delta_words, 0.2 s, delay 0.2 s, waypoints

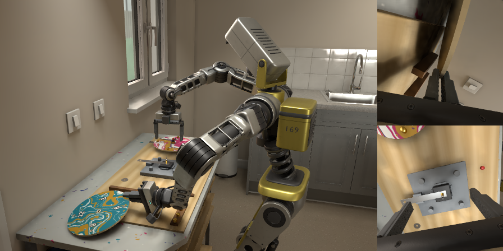R -88 490 1359, 1 100 0, 97 0 -25, 110. L -217 587 991, -92 18 35, -24 -96 -14, 7. Base. Camera 651, 0 30 95, 100 -1 0

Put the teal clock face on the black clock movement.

R right 0 L right 3 up 16 away 6 tipaway 0 close 6 B500500500
